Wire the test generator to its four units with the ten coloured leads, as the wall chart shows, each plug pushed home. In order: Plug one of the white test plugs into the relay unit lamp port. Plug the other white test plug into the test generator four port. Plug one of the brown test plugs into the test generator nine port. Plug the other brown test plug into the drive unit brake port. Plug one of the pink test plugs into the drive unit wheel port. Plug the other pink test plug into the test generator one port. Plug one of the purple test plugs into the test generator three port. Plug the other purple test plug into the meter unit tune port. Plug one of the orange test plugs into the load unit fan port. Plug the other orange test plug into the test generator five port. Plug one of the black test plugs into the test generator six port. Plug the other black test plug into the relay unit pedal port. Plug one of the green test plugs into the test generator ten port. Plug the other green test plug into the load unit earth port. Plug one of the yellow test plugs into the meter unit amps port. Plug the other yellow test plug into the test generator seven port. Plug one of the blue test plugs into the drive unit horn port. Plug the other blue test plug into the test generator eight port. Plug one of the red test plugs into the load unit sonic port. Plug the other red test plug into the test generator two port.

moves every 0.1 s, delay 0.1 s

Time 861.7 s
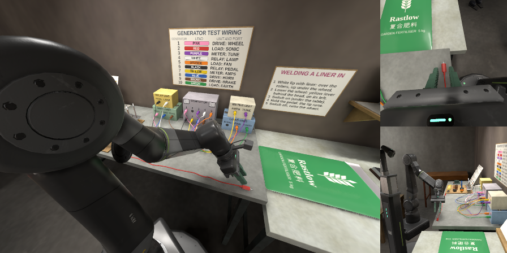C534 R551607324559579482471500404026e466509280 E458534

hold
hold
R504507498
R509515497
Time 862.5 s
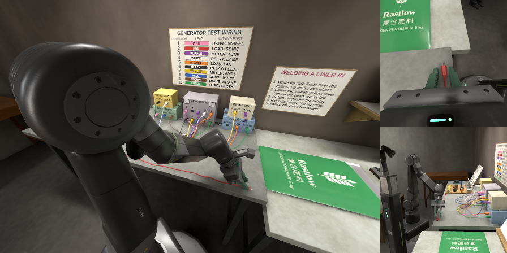C534 R555619323559579482471500404026e472510287 E458534

R500508500
hold
hold
R498499499500500500474
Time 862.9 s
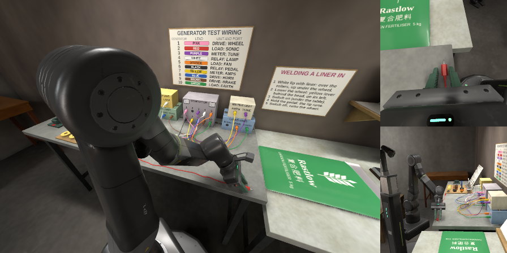C534 R555620323559579482471500404026e474511289 E458534

hold
R499499500
hold
R500498500
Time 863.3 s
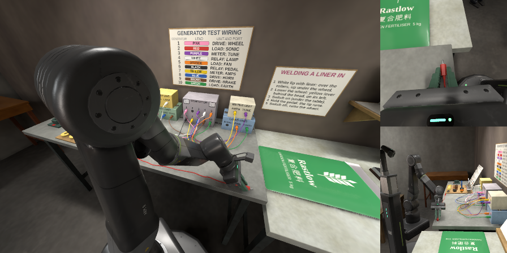C534 R555620323559579482471500404015e474511289 E458534

R499491502500499500500
R499484506500497500500
R499483514500493500500
R500485523500489500500
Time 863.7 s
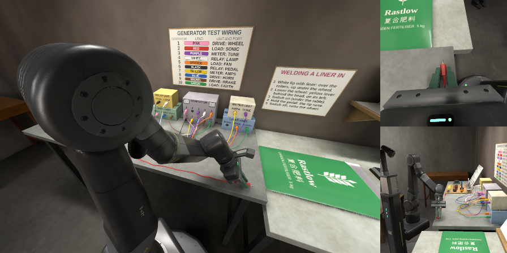C534 R555615326560579485476499403015e471510286 E458534

R500485531501485500500
R499484536501483500500
R499483538500482500500
R499484538500481500500
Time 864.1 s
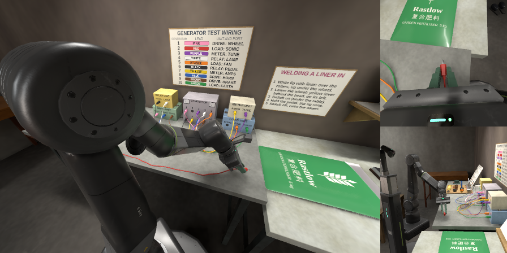C534 R555608341561579500500500400015e470510285 E458534

R499484538500481500500
R499483538501481500500
R499483538501481500500
R499484538500481499500
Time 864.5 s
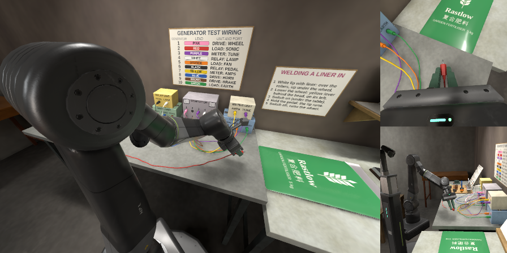C534 R555601358559579518529500404015e470510287 E458534

R499484538500482499500
R499484537501482500500
R499484537500481500500
R498484537500481500500
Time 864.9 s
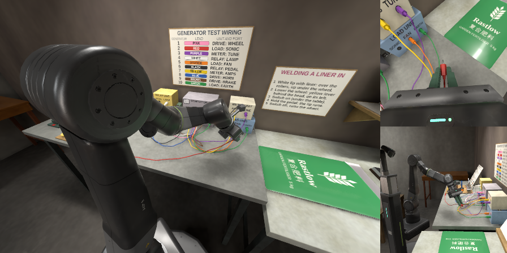C534 R555594377551579535558499418015e471511291 E458534

R498484538500481500500
R498484537500481500500
R498484537500481500500
R498485537501482500500
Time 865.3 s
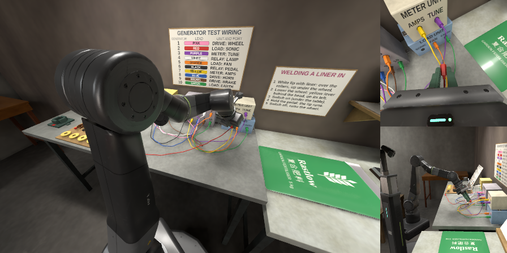C534 R554588392540579546576499435015e475512297 E458534

R499488535501482500500
R499495532500483500500
R500510526500485500500
R501526521500487500500
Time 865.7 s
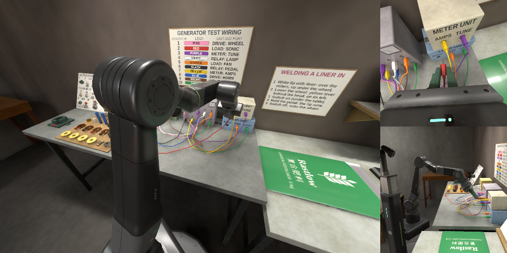C534 R554589407526579556591500458015e480516305 E458534

R502534515501490500500
R502537510501492500500
R501536507500494500500
R501533507500495500500
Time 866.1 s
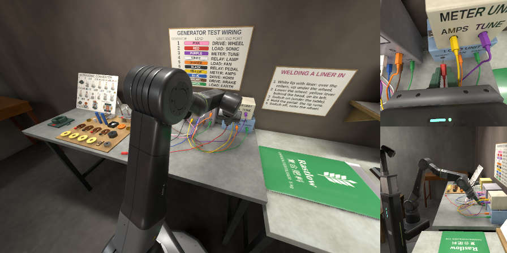C534 R555603411520579558595500468015e486520313 E458534

R501526506500497500500
R501519504
R500510502
hold
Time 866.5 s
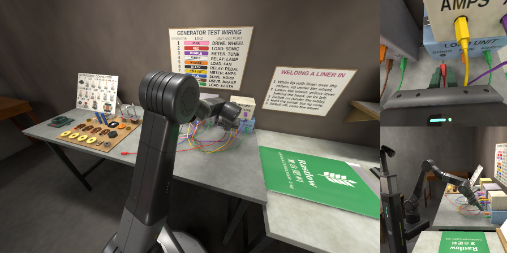C534 R556612414518579559596500470015e489523318 E458534

hold
R499499499
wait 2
R501500504
R502500507
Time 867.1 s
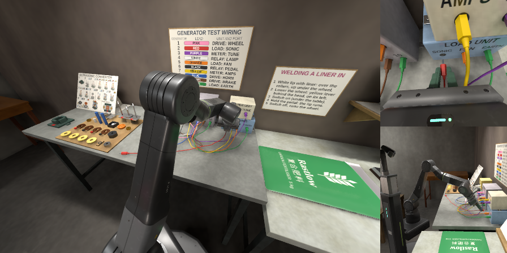C534 R556612415518579559596500470015e489523318 E458534

R502500508
R502499507
R502499507
R502499508
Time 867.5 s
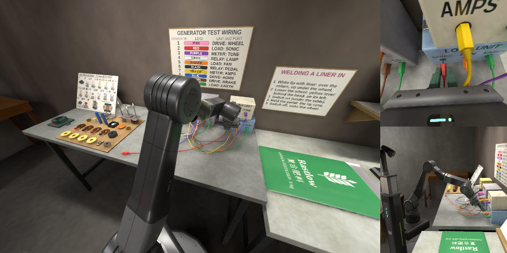C534 R557612417518579559596500470015e490525321 E458534

R502500510
R502500510
R502500510
R503500511
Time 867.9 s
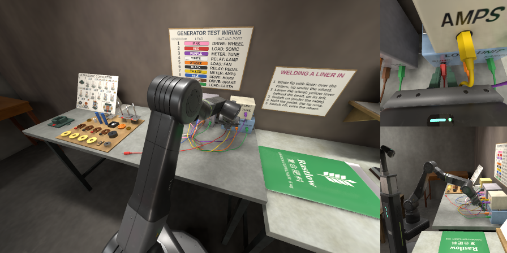C534 R558612420518579558595500470015e491526323 E458534

hold
hold
R500500503
R499500499
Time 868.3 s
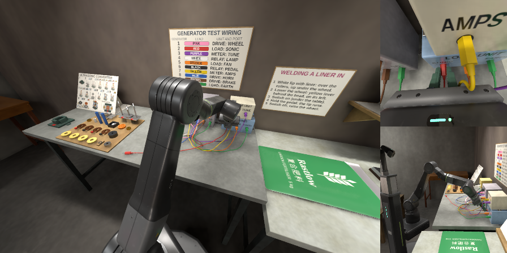C534 R558612421518579558595500470015e491526323 E458534

hold
R499500499
hold
hold
R499500499500499500511
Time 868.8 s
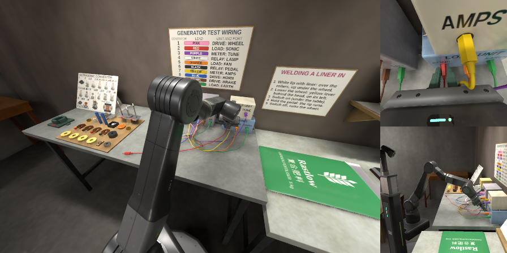C534 R558612420518579559595500470015e491526322 E458534

hold
R499500499499500500500
hold
R498494497
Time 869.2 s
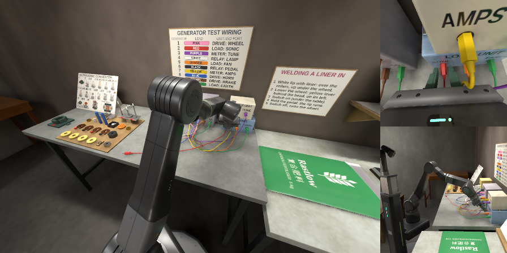C534 R558612420518579559596500471026e491526322 E458534

R497487491
R496480487
R495478486
R494474485
